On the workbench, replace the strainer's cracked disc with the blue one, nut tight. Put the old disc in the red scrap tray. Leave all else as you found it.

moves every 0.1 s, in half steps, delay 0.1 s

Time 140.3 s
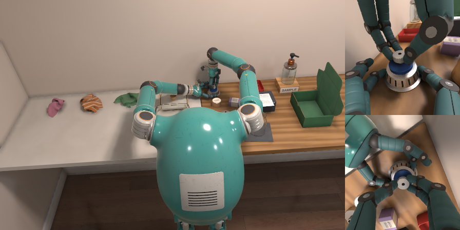C541 R541788651501600500565500576016t500483645i512516645m488516646e576725586 L540800649592532524521514403078t500541646i512431647m488460647e447741585

R499506504500610500500e494496499
R499506504502610500500
R499504504502612500500
R501504504500610500500
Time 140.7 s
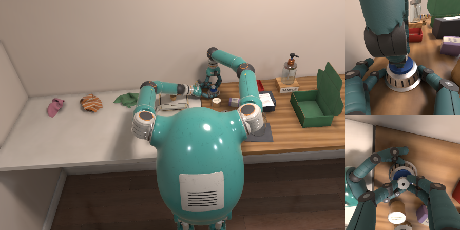C541 R540788651500600500600500503016t500483644i512516645m488516646e575725586 L540800649592532524521514403078t500541646i512431647m488460647e447741585

R501506504500610500500e492496503
R501506504502604498500
R501504504502566498500
hold
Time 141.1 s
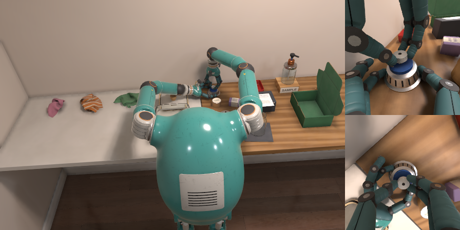C541 R540789652500600500579500439016t500483644i512516646m488516646e574724586 L540800649592532524521514403078t500541646i512431647m488460647e447741585

hold
hold
R500502502
hold
hold
hold
R500502502
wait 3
R500504502t500511496i500492498m500491497
R500506502500498500500t500503499i500498499m500497499
R500506502498494502500t500499500i500501500m500501500
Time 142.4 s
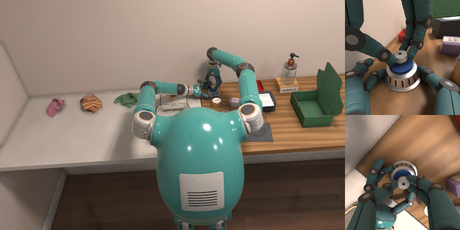C541 R540788652500600500579500439017t500483645i512517646m488517646e574724586 L540800649592532524521514403078t500541646i512431647m488460647e447741585

R500506502498488502500t500498500i500502500m500502500
R500506502500468500500t500497500i500503500m500503500
R500504500500446500500t500497500
R500500500500422500500t500498500m500502500
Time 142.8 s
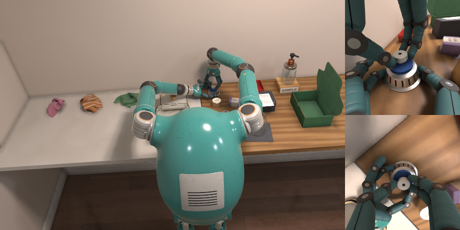C541 R540789652500600500591500459023t500480645i512520646m488520646e575725586 L540800649592532524521513403078t500541646i512431647m488460647e447741585

R500500500498402500500m500502500 L499512496
R500502500498392500500t500498500i500501500m500502500e500500500
R500502500498392500500i500502500
R500500500498392502500
